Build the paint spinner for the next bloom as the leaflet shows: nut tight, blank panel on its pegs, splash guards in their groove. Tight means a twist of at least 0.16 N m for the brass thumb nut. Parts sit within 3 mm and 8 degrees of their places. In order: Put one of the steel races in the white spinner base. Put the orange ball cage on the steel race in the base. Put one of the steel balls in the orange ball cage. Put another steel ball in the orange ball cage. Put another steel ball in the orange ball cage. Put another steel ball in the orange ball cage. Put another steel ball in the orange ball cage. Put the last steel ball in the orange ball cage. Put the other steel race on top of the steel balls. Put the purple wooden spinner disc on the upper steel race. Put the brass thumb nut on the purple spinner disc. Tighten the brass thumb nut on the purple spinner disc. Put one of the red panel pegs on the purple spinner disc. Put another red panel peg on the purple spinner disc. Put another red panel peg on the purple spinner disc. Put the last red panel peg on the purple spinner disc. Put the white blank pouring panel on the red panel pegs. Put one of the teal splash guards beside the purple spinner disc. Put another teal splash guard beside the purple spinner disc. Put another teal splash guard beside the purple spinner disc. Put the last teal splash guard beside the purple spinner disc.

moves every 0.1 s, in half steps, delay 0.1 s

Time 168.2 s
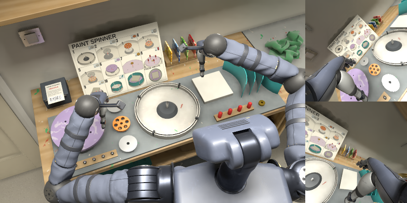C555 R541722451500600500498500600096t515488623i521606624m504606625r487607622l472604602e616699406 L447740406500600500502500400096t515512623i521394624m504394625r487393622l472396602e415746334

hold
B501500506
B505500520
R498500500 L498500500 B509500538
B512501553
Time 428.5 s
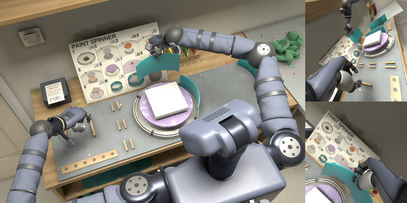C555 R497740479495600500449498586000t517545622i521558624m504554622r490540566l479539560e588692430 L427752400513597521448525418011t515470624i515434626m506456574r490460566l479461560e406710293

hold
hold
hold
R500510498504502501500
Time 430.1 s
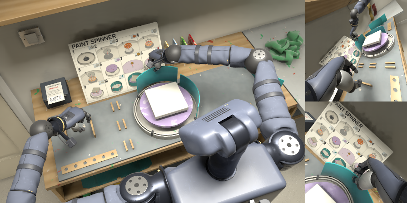C555 R496760478493600504448493585000t517545622i521558624m504554622r490540566l479539560e589701432 L427752400513597521448525418011t515470624i515434626m506456574r490460566l479461560e406710293

hold
hold
R500500500502500500500
R502500500
R504504499502498500500
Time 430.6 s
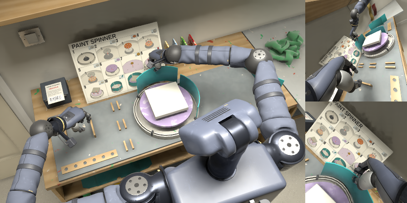C555 R496761478493600505448492585000t517545622i521558624m504554622r490540566l479539560e589701432 L427752400513597521448525418011t515470624i515434626m506456574r490460566l479461560e406710293

R502504499
R500506500
R500508500
R501508496
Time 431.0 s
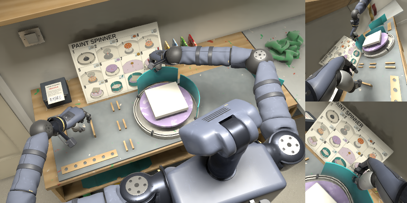C555 R496762478493600505447492585000t517545622i521558624m504554622r490540566l479539560e589702432 L427752400513597521448525418011t515470624i515434626m506456574r490460566l479461560e406710293

R503508495
R503506497
R501506496e498496500
R500504498
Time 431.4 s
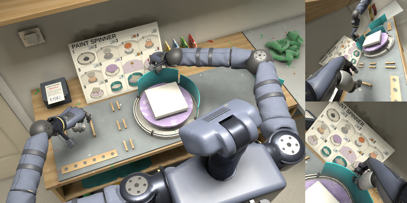C555 R497763478493600505447492585000t517545622i521558624m504554622r490540566l479539560e590702432 L427752400513597521448525418011t515470624i515434626m506456574r490460566l479461560e406710293

R500504498
R500506500
R502510500
R502510500
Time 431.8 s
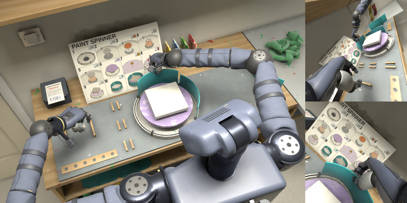C555 R497765477493600505447492585000t517545622i521558624m504554622r490540566l479539560e590702432 L427752400513597521448525418011t515470624i515434626m506456574r490460566l479461560e406710293

R500510498
R500510498
R500510500
R500510500
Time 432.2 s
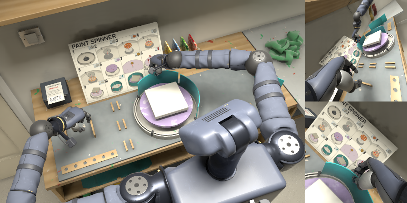C555 R497767477493600505447492585000t517545622i521558624m504554622r490540566l479539560e590703432 L427752400513597521448525418011t515470624i515434626m506456574r490460566l479461560e406710293

R500510500
R500508500
hold
hold
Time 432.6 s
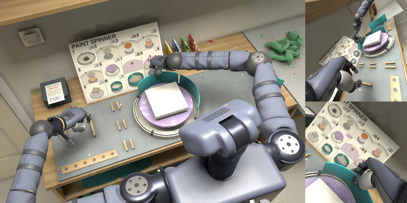C555 R497769477493600505447492585000t517545622i521558624m504554622r490540566l479539560e589705432 L427752400513597521448525418011t515470624i515434626m506456574r490460566l479461560e406710293

hold
Rt500509496i500495498m500497498
R500498500t499500500i500499500m500499500
R500496500t500498500i500501500m500501500
R500494498t500497500i500503500m500503500
R500490498i500503500m500503500
R500486500
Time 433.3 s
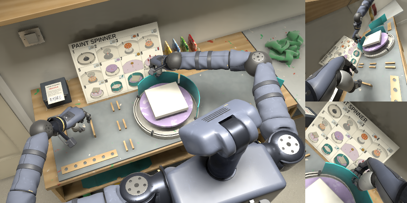C555 R497768477493600505447492585002t517542622i521560624m504557622r490540566l479539560e589704432 L427752400513597521448525418011t515470624i515434626m506456574r490460566l479461560e406710293

R502478500t500499500m500499500
R504470501500502500500t499493501i501501500m501502501
R516464500500506500500t499491502i502500501m501503502
R535466498500510500500t499492502i502501501m502505503e530472497
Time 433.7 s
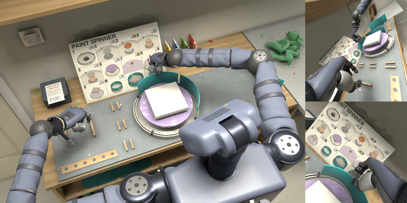C555 R498762477493600505449492586009t516536623i522562625m505559623r490540566l479539560e591701432 L427752400513597521448525418011t515470624i515434626m506456574r490460566l479461560e406710293

R562478500500518500500t499495502e544474496
R584492499499524498500t499497501e561482494
R601498499499528498500m501501500e574490490
R609498499499532498500e577492487
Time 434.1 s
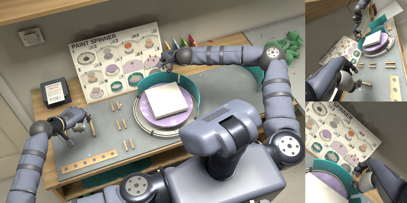C555 R512759477494600506461492592016t515531625i523563625m506562625r490540566l479539560e599698431 L427752400513597521448525418011t515470624i515434626m506456574r490460566l479461560e406710293

R612500497497532497500t500499500m500501500e576492483
R612500497497532497500e572492480
R611500499497532497500e571496477
R611498499498532500500e570496473
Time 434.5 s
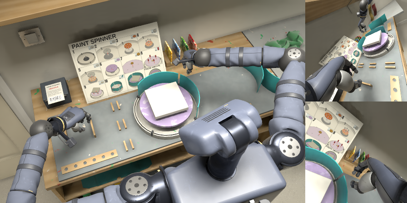C555 R538759477497600506487494599018t515530625i523563625m506563625r490540566l479539560e620696426 L427752400513597521448525418011t515470624i515434626m506456574r490460566l479461560e406710293

R611502499498532500500
R611500499497532497500
R611500499497534497500
R611498499496534499500e560500463
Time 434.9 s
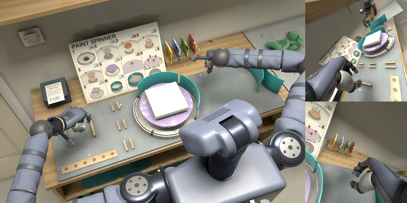C555 R559759477498600505508495600018t515530625i523563625m506563625r490540566l479539560e631697421 L427752400513597521448525418011t515470624i515434626m506456574r490460566l479461560e406710293

R611498499496532499500
R611498499499532498500
R612500497499532498500
R609500499496532499500
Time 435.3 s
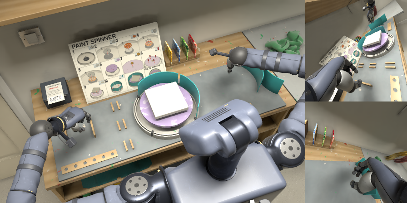C555 R583759476500600504532497595018t515530625i523563625m506563625r490540566l479539560e645698413 L427752400513597521448525418011t515470624i515434626m506456574r490460566l479461560e406710293

R611500499496532499500e545512457
R611498499498532500500e541508456
R607498498498532500500
R601500499498530500500
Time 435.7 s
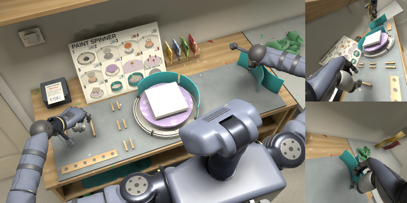C555 R610759476500600502556499583018t515530625i523563625m506563625r490540566l479539560e657702401 L427752400513597521448525418011t515470624i515434626m506456574r490460566l479461560e406710293

R591500498498526500500
R576502499498522500500
R556512499498516500500
R539522501500512498500
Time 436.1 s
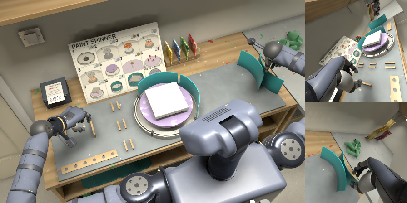C555 R625759476500600500568500573018t515530625i523563625m506563625r490540566l479539560e661704396 L427752400513597521448525418011t515470624i515434626m506456574r490460566l479461560e406710293

R520524501500506498500
R506520499
R500514500
R500508500500500500500
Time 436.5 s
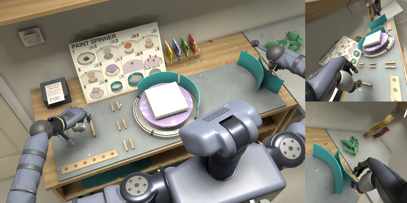C555 R629764476500600500571500571018t515530625i523563625m506563625r490540566l479539560e662706395 L427752400513597521448525418011t515470624i515434626m506456574r490460566l479461560e406710293

hold
hold
hold
R501508502
R503518505500502500500
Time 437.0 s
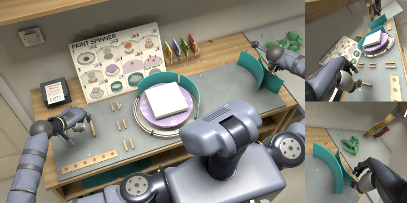C555 R629765476500600500571500571018t515530625i523563625m506563625r490540566l479539560e662706395 L427752400513597521448525418011t515470624i515434626m506456574r490460566l479461560e406710293

R503526503
R502530500
R500524500
R500516500e497496503
